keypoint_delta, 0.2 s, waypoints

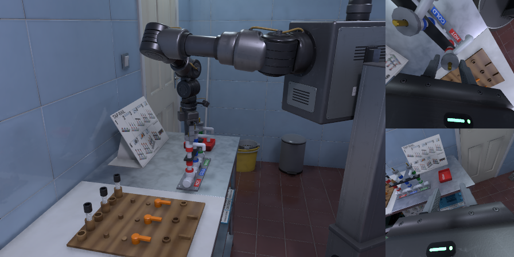R 472 388 1532, -86 35 37, 39 0 92, 48. L -18 457 1207, 0 100 0, 34 0 -94, 47. Camera 682, 0 33 94, 100 1 0

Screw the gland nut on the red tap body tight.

R500500500 L499501499529499520471499480
